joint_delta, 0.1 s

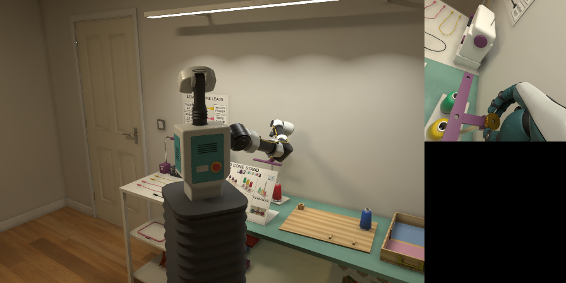R joints 30 62 65 73 -75 -34, 458 -639 270, 0 0 -100, 98 18 0, 24, tips 15 25 125, 24 63 126, 6 64 126, -10 40 66, -21 39 59. Torso joints 451. Base. Camera -1302 430 912, 90 -34 -26, -36 -93 -2

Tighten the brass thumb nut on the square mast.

R400536594462584709483t501516496i499495498m500492497r500500497l501500497 B500500500
